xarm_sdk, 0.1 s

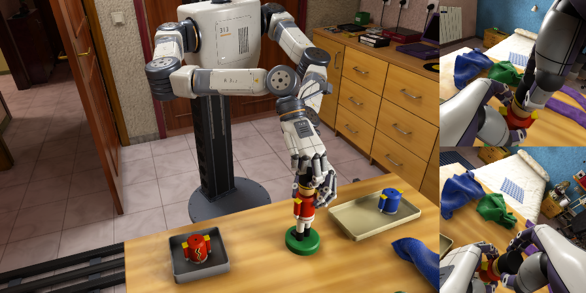R 742 -216 225, 0 0 -100, 97 -23 0, 33, tips 15 22 124, 24 70 125, 6 71 126, -10 41 57, -22 41 51. L 740 -211 153, 25 -75 -61, -95 -32 0, 41, tips 15 -18 124, 25 -74 125, 7 -74 125, -10 -43 56, -22 -41 51. Base. Camera 1168 -683 697, -74 41 -53, 52 85 -7
right.set_servo_cartesian([741.9, -216.1, 225.0, -179.9, -0.2, 76.5])
right.set_gripper_position(296)
right.move_thumb(14.5, 22.1, 124.2)
right.move_index(23.5, 70.3, 125.2)
right.move_middle(5.8, 70.9, 125.6)
right.move_ring(-10.2, 41.5, 56.8)
right.move_little(-21.7, 41.2, 51.5)
left.set_servo_cartesian([740.4, -211.3, 153.3, -179.7, -52.2, -71.5])
left.set_gripper_position(361)
left.move_thumb(15.1, -18.1, 124.2)
left.move_index(24.6, -73.9, 125.2)
left.move_middle(6.6, -73.8, 125.3)
left.move_ring(-9.7, -43.1, 56.2)
left.move_little(-21.6, -41.4, 51.3)
base.move(0.0, 0.0, 0.0)

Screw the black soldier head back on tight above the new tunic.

right.set_servo_cartesian([743.3, -216.8, 224.5, -179.7, -0.1, 47.4])
right.set_gripper_position(166)
right.move_thumb(16.6, 33.6, 122.2)
right.move_index(22.5, 64.8, 124.2)
right.move_middle(5.6, 64.9, 124.2)
right.move_ring(-10.2, 43.0, 55.8)
right.move_little(-21.2, 41.1, 51.4)
left.set_servo_cartesian([741.2, -210.7, 150.0, -179.8, -52.0, -71.3])
left.set_gripper_position(233)
left.move_thumb(15.7, -46.8, 116.2)
left.move_index(22.7, -58.9, 122.0)
left.move_middle(5.8, -58.7, 120.9)
left.move_ring(-9.8, -43.3, 56.0)
left.move_little(-21.1, -41.0, 51.7)
